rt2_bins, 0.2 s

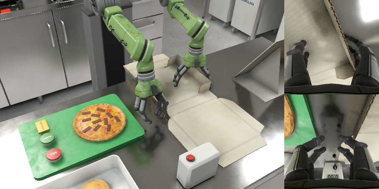R 734 -213 48, 31 0 -95, 1 100 0, 33, tips 18 -25 147, 18 24 147, -18 25 147, -18 -24 147. L 601 74 16, 1 1 -100, 47 88 2, 126, tips 18 74 146, 18 -74 146, -18 -74 146, -18 75 146. Base. Camera 1381 -633 780, -67 39 -63, 50 87 0

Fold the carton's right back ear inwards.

0 128 133 123 128 129 128 186 128 128 128 128 128 128 128 128 128 128 128 128 128 128 128 128 128 128 18 128 128 128 128 128 128 128 128 128 128 128 128 128 128 128
